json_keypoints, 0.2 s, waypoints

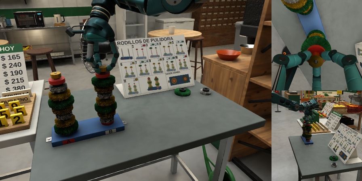R 645 60 245, 0 -1 -100, 17 -99 1, 24, tips 0 -22 152, 17 10 151, -18 10 151. Base. Camera 150 472 452, 58 -69 -42, -77 -64 -2
{"arm": {"points": [645.2, 61.0, 365.1, 641.4, 82.1, 245.0, 648.8, 38.4, 245.2], "thumb": [0.0, -21.7, 151.6], "index": [16.6, 9.6, 151.3], "middle": [-17.7, 10.2, 151.5]}, "base": [0.0, 0.0, 0.000]}

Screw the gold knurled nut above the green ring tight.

{"arm": {"points": [644.3, 61.6, 367.0, 646.4, 75.8, 246.9, 641.6, 46.3, 247.1], "thumb": [0.0, -7.5, 145.2], "index": [-0.9, -0.5, 140.9], "middle": [1.1, -0.1, 141.1]}, "base": [0.2, 0.0, 0.000]}
